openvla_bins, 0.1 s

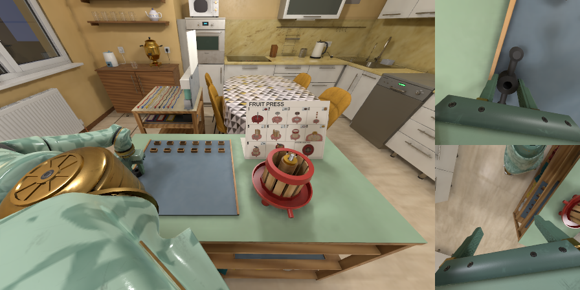R 413 200 49, 0 77 64, -65 -49 59, 110. L -379 126 684, 0 77 64, 99 -7 9, 40. Base. Head 50 40. Camera 563, 0 -77 -64

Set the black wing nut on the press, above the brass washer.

128 128 128 128 128 128 255 128 126 126 128 128 128 68 128 128 128 128 128
